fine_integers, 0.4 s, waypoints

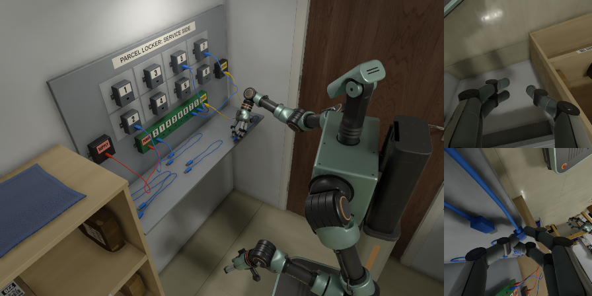R 584 -409 853, 16 70 -70, -85 46 27, 0, tips 0 -7 141, 12 17 147, -12 -1 140. L 367 230 713, 56 -11 -82, 47 86 20, 26, tips 0 22 145, 12 -22 147, -12 -21 146. Base. Camera 98 849 1849, 32 -71 -62, -93 -37 -5
58369,-40869,85283,-11623,22200,8051,0,0,-666,14119,1152,1675,14656,-1151,-137,13985,36734,23041,71281,7007,24380,618,2648,0,2218,14505,1151,-2166,14651,-1152,-2113,14618,0,0,0

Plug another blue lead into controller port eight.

58125,-40755,86075,-11628,22178,8059,11,0,-100,13949,1152,-341,13856,-1151,175,14205,36699,23057,71280,7008,24389,608,2648,0,2231,14505,1152,-2160,14630,-1152,-2143,14627,11,2,2
